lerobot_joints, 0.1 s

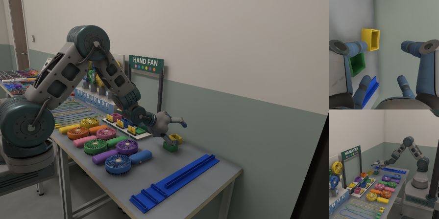R joints 85 -84 32 120 -1 -34 44, 636 -173 95, 88 -1 -48, 34 -71 62, 97, tips 0 -58 158, 58 0 157, 0 58 158, -58 0 158. Torso joints 546. Base. Camera -7 -760 464, 67 68 -30, 73 -68 7
{"j1.pos": 85.4, "j2.pos": -84.2, "j3.pos": 32.5, "j4.pos": 120.4, "j5.pos": -0.9, "j6.pos": -34.0, "j7.pos": 44.1, "grip.pos": 61, "thumb_x.pos": 0.0, "thumb_y.pos": -58.2, "thumb_z.pos": 157.7, "index_x.pos": 58.4, "index_y.pos": 0.0, "index_z.pos": 157.3, "middle_x.pos": 0.0, "middle_y.pos": 58.3, "middle_z.pos": 157.6, "ring_x.pos": -58.3, "ring_y.pos": 0.0, "ring_z.pos": 157.9, "t1.pos": 546.2, "forward.pos": 0.0, "left.pos": 0.0, "turn_left.pos": 0.0}

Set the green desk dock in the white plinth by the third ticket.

{"j1.pos": 84.9, "j2.pos": -83.6, "j3.pos": 36.3, "j4.pos": 119.8, "j5.pos": -1.0, "j6.pos": -37.3, "j7.pos": 43.9, "grip.pos": 61, "thumb_x.pos": 0.0, "thumb_y.pos": -58.3, "thumb_z.pos": 157.7, "index_x.pos": 58.5, "index_y.pos": 0.0, "index_z.pos": 158.0, "middle_x.pos": 0.0, "middle_y.pos": 58.9, "middle_z.pos": 157.5, "ring_x.pos": -58.6, "ring_y.pos": 0.0, "ring_z.pos": 157.9, "t1.pos": 546.2, "forward.pos": 0.0, "left.pos": 0.0, "turn_left.pos": 0.0}
